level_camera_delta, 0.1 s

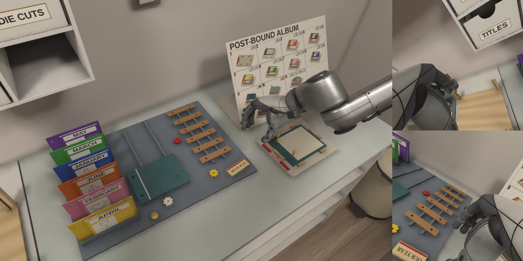R 174 580 525, -18 97 -13, -62 -1 78, 53, tips 13 17 134, 25 85 136, 6 86 136, -11 87 131. L -395 307 127, 0 100 0, 81 0 -59, 104, tips 9 10 133, 25 -112 135, 7 -113 135, -11 -113 131. Base. Camera 1473, 0 74 67, 100 0 0

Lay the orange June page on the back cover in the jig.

R441492487495496507483t501509500i500489500m500490500r500490500 L500500500500500500500 B500500500
